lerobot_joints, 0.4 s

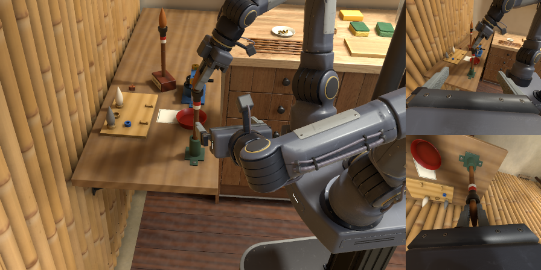R joints -31 0 -6 110 -30 53 26, 433 -138 255, 46 7 -88, -14 99 0, 16. L joints 17 9 7 97 49 84 72, 420 151 325, 5 -94 -33, -100 -5 -1, 110. Torso joints 500. Base. Camera 611 853 860, -16 -77 -61, -99 17 4
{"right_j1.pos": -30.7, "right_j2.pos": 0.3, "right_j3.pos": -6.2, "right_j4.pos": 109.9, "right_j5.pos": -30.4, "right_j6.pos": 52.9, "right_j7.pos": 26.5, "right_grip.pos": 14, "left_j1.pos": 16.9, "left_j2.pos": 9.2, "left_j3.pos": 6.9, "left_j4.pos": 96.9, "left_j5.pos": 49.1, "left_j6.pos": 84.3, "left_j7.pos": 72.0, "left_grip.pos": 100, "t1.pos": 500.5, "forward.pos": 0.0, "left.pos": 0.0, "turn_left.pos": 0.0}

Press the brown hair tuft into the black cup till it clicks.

{"right_j1.pos": -30.7, "right_j2.pos": 0.5, "right_j3.pos": -6.2, "right_j4.pos": 109.8, "right_j5.pos": -30.1, "right_j6.pos": 53.3, "right_j7.pos": 26.4, "right_grip.pos": 45, "left_j1.pos": 17.0, "left_j2.pos": 9.2, "left_j3.pos": 6.9, "left_j4.pos": 97.0, "left_j5.pos": 49.1, "left_j6.pos": 84.3, "left_j7.pos": 71.9, "left_grip.pos": 100, "t1.pos": 500.8, "forward.pos": 0.0, "left.pos": -0.3, "turn_left.pos": 0.0}
